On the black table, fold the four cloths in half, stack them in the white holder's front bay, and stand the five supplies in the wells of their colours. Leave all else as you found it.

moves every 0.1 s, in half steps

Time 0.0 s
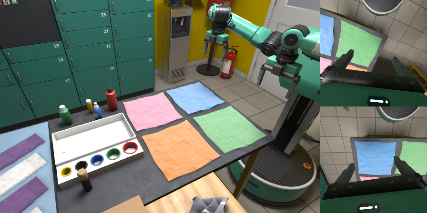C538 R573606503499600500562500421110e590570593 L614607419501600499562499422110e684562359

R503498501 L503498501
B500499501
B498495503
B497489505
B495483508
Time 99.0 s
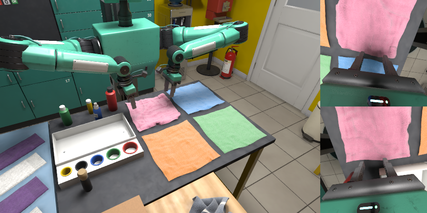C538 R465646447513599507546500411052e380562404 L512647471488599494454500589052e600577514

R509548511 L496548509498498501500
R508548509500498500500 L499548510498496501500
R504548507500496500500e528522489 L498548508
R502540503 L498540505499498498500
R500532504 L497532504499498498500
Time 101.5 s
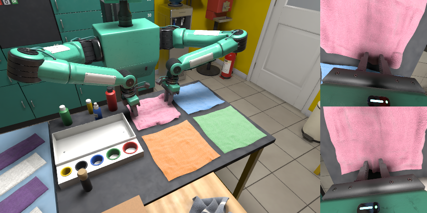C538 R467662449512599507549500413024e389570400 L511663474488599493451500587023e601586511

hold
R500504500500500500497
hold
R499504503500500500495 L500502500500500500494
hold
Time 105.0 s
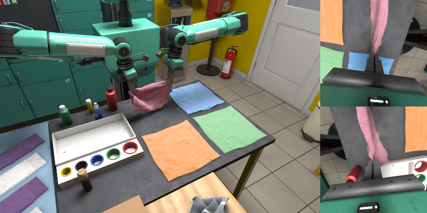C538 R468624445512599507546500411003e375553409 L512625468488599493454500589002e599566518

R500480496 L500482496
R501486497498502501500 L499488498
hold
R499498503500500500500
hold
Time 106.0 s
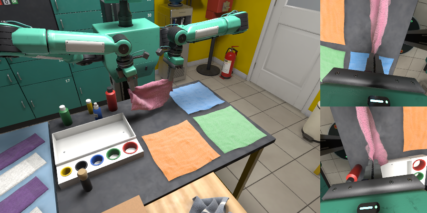C538 R468621445512599507546500411003e375552410 L512622467488599493454500589002e598565518

hold
hold
hold
hold
hold
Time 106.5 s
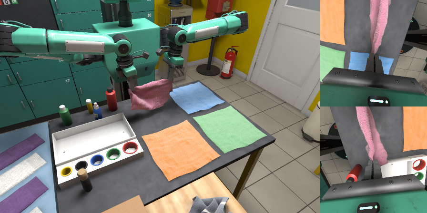C538 R468621445512599507546500411003e375552410 L512622467488599493454500589002e598565518

hold
hold
hold
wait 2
R498496501 L500496500
R498492501499498498500 L500494500
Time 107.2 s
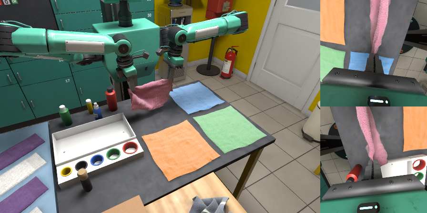C538 R468621444512599507546501411003e374552410 L512622467488599493454500589002e598565518

R497486499 L497490499e496488500
R496482497 L495484498e491486496
R490480494 L490478494
R482478489 L482476489
R471476482e463502512 L470476483
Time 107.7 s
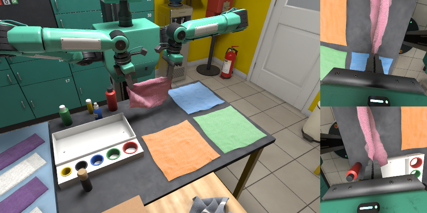C538 R465616443512599506546500411003e370552411 L510618465488599493453500589002e596561516

R458474475 L458476475
R442476466 L442476466
R429480460 L429480460
R419486454 L419484454e435474424
R411490452 L413490451e425474423
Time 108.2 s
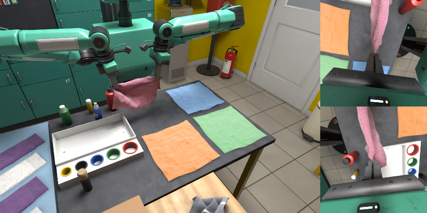C538 R449611433513599506546500411003e350560417 L494612455489599494454500589002e583555499

R405494450 L408494451
R405498450e422554544 L406496452
R406502452e425558547 L406500452
R408504455e434558546 L409506453
R412508458 L412510458
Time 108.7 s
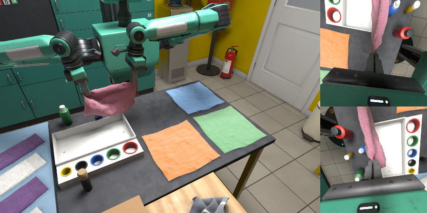C538 R423611418513599506546500411003e327577430 L468612440489599494454501589002e560551480

R418512461499502503500 L418510461
R426516466 L426514466
R433516471 L435518470
R446516478 L448520477
R459518484 L459518484
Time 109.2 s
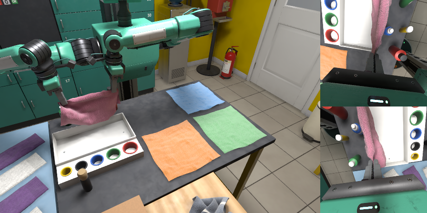C538 R405615409512599506546500411003e316590441 L450616431489599493454501589002e541553468

R475518491 L475518491
R484516495 L485516494
R490514499 L492514498
R496510500 L496510500
R499506503 L498508501500502500500
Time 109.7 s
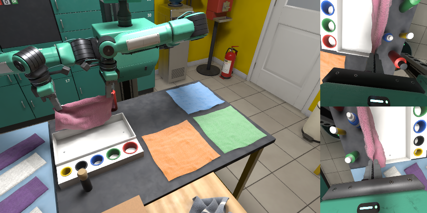C538 R399620407512599506546500411003e313594444 L444622429489599493454501589002e536556466

R501504502 L499504503
R501506502 L502506503
R502510503 L502512503
R501520502 L501522502
R502530499 L502530499
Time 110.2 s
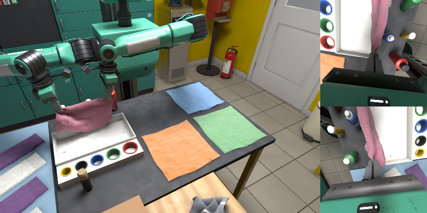C538 R399624406512599506546500411003e313595445 L444625428489599493454501589002e536558465

R505536493501500502500 L507534492501500502500
R510536485504500503500 L510534485504500503500
R513532479506500503500 L515532478506500503500
R516528475506500503500 L516530475506500503500
R516524475506500503500 L516526475506500503500
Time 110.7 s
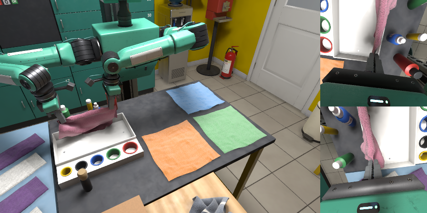C538 R402633401510599511546505411003e316593441 L446635423486599498454496589002e538565462

R512520477506500503500 L514520476507500505500
R509514483505500504500 L511514482
R507506492504500503500e513482486 L507506492503500501500
R503500498e507488492 L503502498e495502498
L501498502501500502500
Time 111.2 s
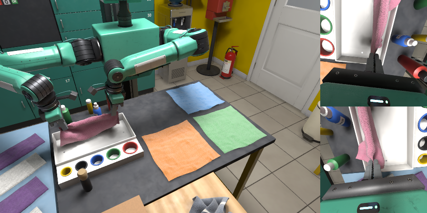C538 R404637397507599515546510412003e319589436 L449639419484599502454491589002e538570461

hold
hold
hold
hold
R502496503 L502498503
hold
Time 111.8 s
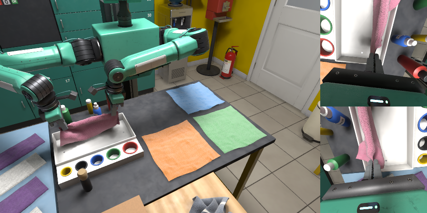C538 R404637397508599515546510412003e319589436 L449639419484599502454490588002e539570461

L502498503
hold
hold
R502498499501500502500 L503500501503500501500
R504502495504500503500 L503502498
R508506491506500503500 L506506490506500503500
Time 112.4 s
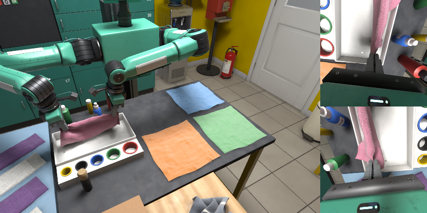C538 R404637396507598517545512412003e320588435 L449639418483599504454489588002e539571461

R509508488509500504500 L510508485510500506500
R511510482510500506500 L512510484511500508500
R511512482511500508500 L513512481510500506500
R511512482510500506500 L512514480510500506500
R511512482510500506500 L511514482510500506500
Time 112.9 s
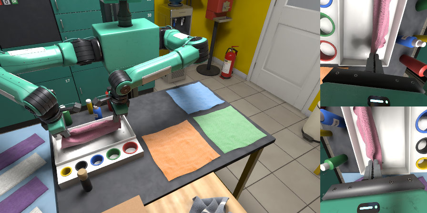C538 R407641391501596528544524414003e327585427 L452643412477596515455476586002e539578459

R509512483509500504500 L510512485509500504500
R509510488507500505500 L509510488509500504500
R507508492505500504500 L507506492
R504504495 L504504495503500501500
R502500499 L503500498
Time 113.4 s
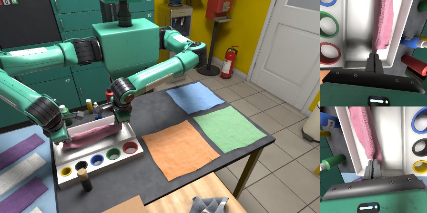C538 R409644387498595533543530415003e333583422 L454646409475595520456470585002e538583458

R501496502500500500500
hold
hold
R499496503 L500496504
R498492505497500499500 L499492507497500499500
R498484508494498497500 L497486511492498498500
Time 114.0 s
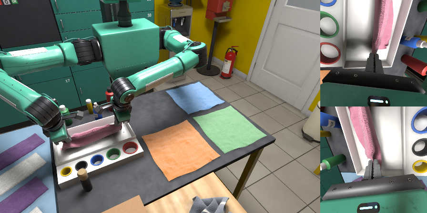C538 R409643387498595532544530415003e333583422 L454645409475595520456471585002e539583458

R497480511490498494500 L494480515488498495500
R494478515486498492500 L493478520487498493500
R492476518483496491500 L489478525483496491500
R491478521481494490500 L486480528481494490500
R492482523480494488500 L486482533480494488500
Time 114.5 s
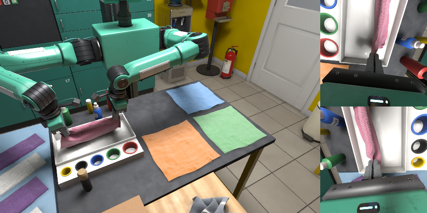C538 R407638391505598519548514414003e325586430 L451640414482598505451487586002e540573461

R490488524477496488500 L488488532479496487500
R488494523476496486500 L485494531476496486500
R489498522479496487500 L486498528479496487500
R493500520482496489500 L490500526481496487500
R494500515486498492500 L495500519486498492500
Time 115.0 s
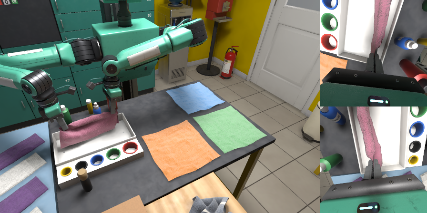C538 R404637397517599499552490415003e315594442 L447639422494599484448510585002e534560463

R496498509491500496500 L498500513493500495500e484480504
R498498505496500497500 L499500507496500497500
hold
hold
L501496502
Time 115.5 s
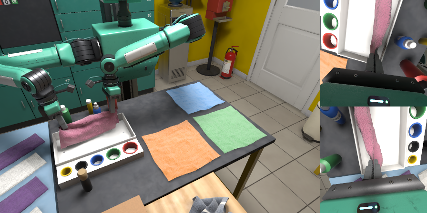C538 R404637398519598495552486416003e313596446 L447639423496598481448515584002e532557464

hold
hold
hold
hold
hold
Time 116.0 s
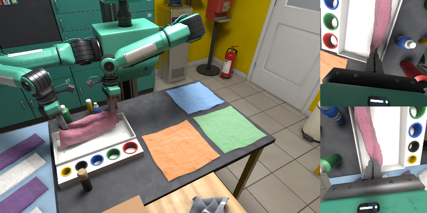C538 R404637398519598495552486416003e313596446 L447639423496598481448515584002e532557464

R500500504505500504500 L501500502505500504500
R500502504512500509500 L500502504512500509500
R502504503519500513500 L500504504519500513500
R500506504521500513500 L500508504521500513500
R498508505524500514500 L500508504524500514500
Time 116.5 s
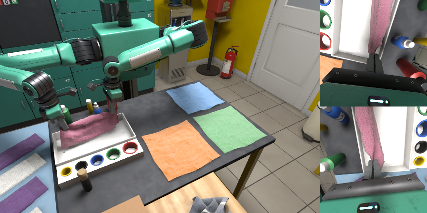C538 R404638398511599508552501415003e317592439 L447640424488599493447500585002e537564462

R498508505524500514500e531474462 L499508503524500514500
R501508502522500515500e535472460 L501508502524500514500
R503508498522500515500e535476460 L502510499522500515500
R504510495520500512500e537476463 L506510494520500514500
R508510489517500509500e534478467 L508510489516500512500
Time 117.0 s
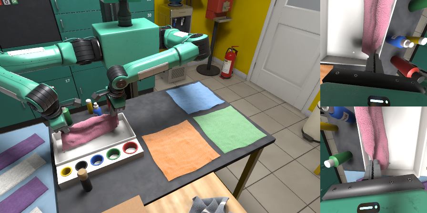C538 R404642397498596530551526418003e325586430 L447643423475596514449474582002e541577460

R510508485512500509500e534484467 L510510485514500508500
R511510482511498508500e534486467 L511510482511500508500
R512512480510498506500e538492465 L513512479510500506500
R513512479507500505500e537494468 L515512478507500505500
R512512477505500504500 L513512479506500503500
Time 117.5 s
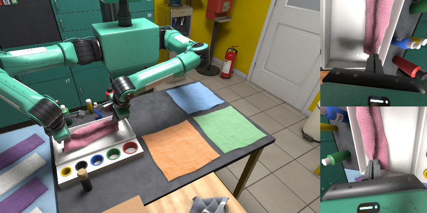C538 R407645391492591540549538422003e334583421 L450647417469592525451462579002e541585459

R513510479505500504500 L513512479506500503500
R511508482 L511510482
R508506489501500502500 L509508488501500502500
R504502495 L504502495
hold
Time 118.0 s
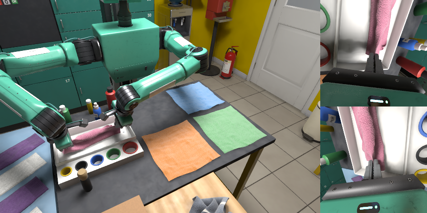C538 R409648387490590542548542423003e340582417 L453650412467590528452459577002e541589458

R501498502500500500500
hold
hold
R502498499 L502500499
R503502496501502502500 L504502495503500501500
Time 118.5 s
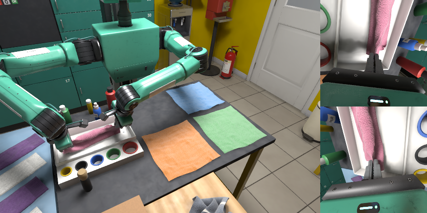C538 R409648386490590542548542423003e340582417 L453650412467590528452459577002e540589458

R505508493 L508508489
R509512488503502501500 L512512484501502502500
R510514485 L514514483
R508514486501502502500 L511516482500504500500
R508514489498504501500 L509516483
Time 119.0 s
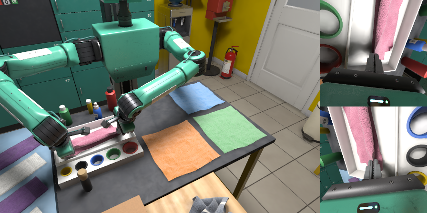C538 R412652382490589544546544423003e344583414 L455654407467590530454457578002e538593457

R506514490 L510516485500502500500
R503510494500502500500 L508512491500502500500
R503506496500502500500 L504506495500502500500
R502502499 L502502499
hold
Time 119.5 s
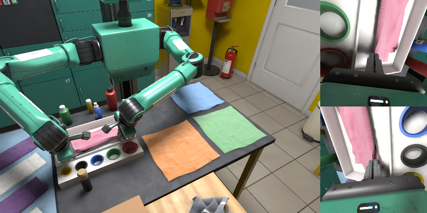C538 R412655380491589544544543422003e346584412 L457657404468590530455457578002e536595457

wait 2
R501496502 L501496502
R502494499497498499500 L500494500497498499500
R502492495494496497500 L498490501494496497500
R501490493490496494500 L497488499490496494500
R500488491487496493500 L496490500487496493500
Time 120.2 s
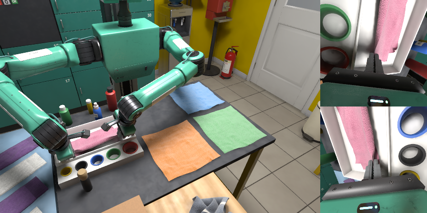C538 R413654379492591540547539421003e344583413 L456655404469592526452462579002e537592457

R500490488486494492500 L495490498487494493500
R502492487486492492500e494494506 L496494497486494492500
R500494488487494493500 L496496497488494491500
R501498490489494492500 L495498498489494492500
R501500490489494492500 L495500498489494492500
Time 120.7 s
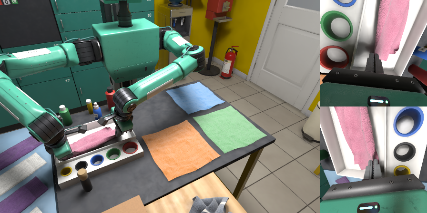C538 R413652375497596528554525420003e341583416 L455654402475596513446475580002e537587457

R501500493493496495500 L497500499493496495500
R501498497495498496500 L501498502495498496500
hold
L499498503
hold
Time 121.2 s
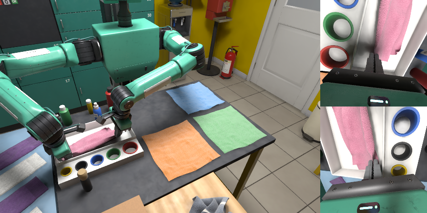C538 R413653374500597525557520420003e340583417 L454654402478597509443480580002e536585457

hold
R499498503
R498498501 L498498501
R496498500 L496498500
R493498499 L493498499498498501500
R492498498 L493498499
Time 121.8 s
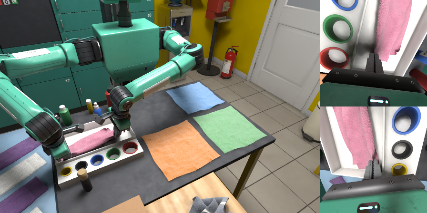C538 R412653373500597525557521420003e339583417 L453655401478597508443480580002e535585457

R492496498 L491498500
R492496498498498501500 L491498500
R493498499 L493498499
R496498500 L496498500
L498498501
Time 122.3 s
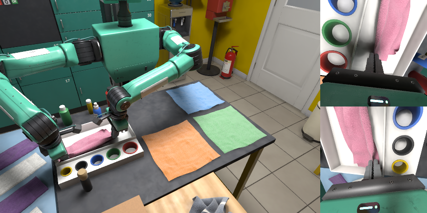C538 R409653372499597524557520420003e338584418 L451655401477597508443480580002e533585456

L499498503
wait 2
L501498502
L501498502503500501500
R500500504501500502500 L504502503507500505500
R500504509504502503500 L505508502515502510500
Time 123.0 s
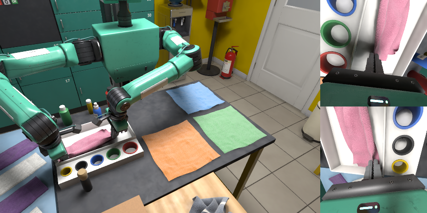C538 R409653372499597524557521421003e339584417 L451655401476596511443477579002e533587456

R502504508504504503500 L508508498519502513500
R501504506504504503511 L506508499517504514513
L503502501509502508500
hold
R500496504 L500498504500500500500
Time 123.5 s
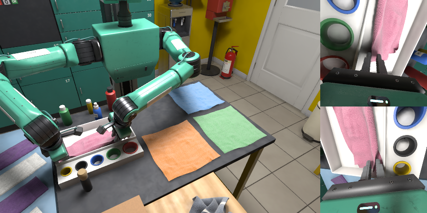C538 R410654373498596527555524420014e339584417 L452657400468592522447463577015e532594456

R500494504 L501496502
R501484502500502500500 L503486498500502500500
R502470499499504498504 L503472496499504498503
R500456500493506495500 L502460499493506495500
R497446504487508493510 L497450504486508492500
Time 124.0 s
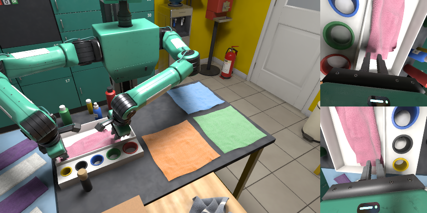C538 R409649373500597525553521418014e337583418 L452652399470593521449466579018e532590456

R491442512484510493500e467494530 L492446514483510491500e495448503
R483444519485510490516e459498537 L487448521483510491500
R479454523488508491500 L485460527489510492500
R479468523491508496500 L485472527493508495500
R487484514495506498500 L491486517495504498500
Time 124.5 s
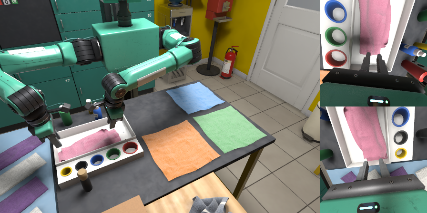C538 R405636378509599512546507412030e326584428 L449640404479597512454479586018e531578457

hold
hold
L501498502
L499498503500500500497
L495500507502502499497
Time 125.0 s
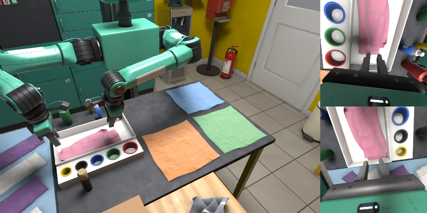C538 R404636378509599512546506411030e326585429 L448640404479597511455480587017e531578457

L491502512501502497494
L482508521503500496500
L475514528502500495496
L469522534503502494500
L468528537504502491495
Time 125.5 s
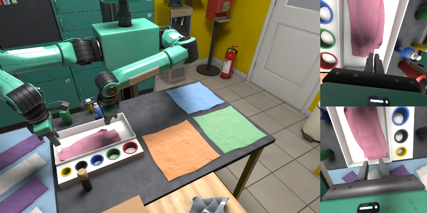C538 R404636378509599512546506411030e326585429 L443643410483598514455480587005e527578456

L469536534506502490500
L475542528506502490500
L481544522503502494500
L486546517503502496500
L492544511
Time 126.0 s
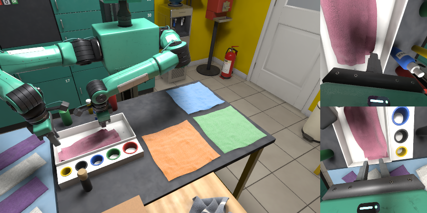C538 R404636378509599512546506411030e326585429 L436655416491598518455480587000e519583454

L495536507
L498524505
L502512503
L504506503
L506504503
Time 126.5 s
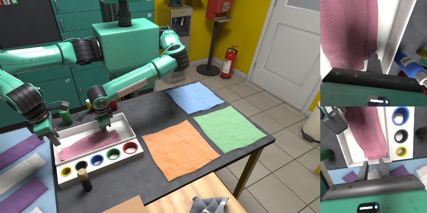C538 R404636378509599512546506411030e326585429 L435661417491598518455480587000e518586454

L510504506499500498500
L513504507
L517504509
L519504510
L521504509
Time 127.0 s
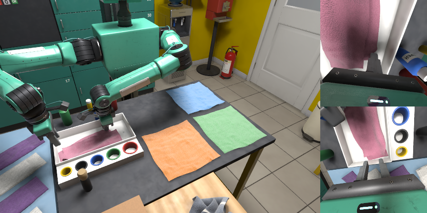C538 R404636378509599512546506411030e326585429 L438661418491598518455480587000e521585454

L520504507
L518504508
L517504509
L513504507
L509502504
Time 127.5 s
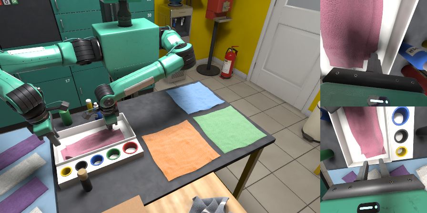C538 R404636378509599512546506411030e326585429 L442661420491598518455480587000e525584455

L507496505
L506486503500500500500
L509466500496498505500
L510446494491498508500
L515436489489498509500
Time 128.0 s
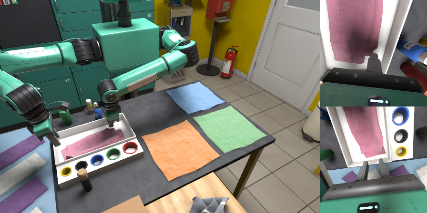C538 R404636378509599512546506411030e326585429 L444655419488598514455482587000e529580456

L516436484487498510500
L517446481488498507500e523470512
L516458480491498505500e514478508
L509476488
hold
